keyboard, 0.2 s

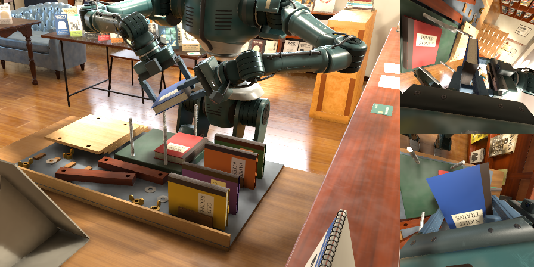R -67 379 1099, 50 86 -5, 86 -50 -10, 105. L -34 362 1061, -77 47 43, -50 -86 6, 24. Base. Camera 603, 1 42 91, 100 -2 0

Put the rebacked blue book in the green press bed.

R> x10 L> x24
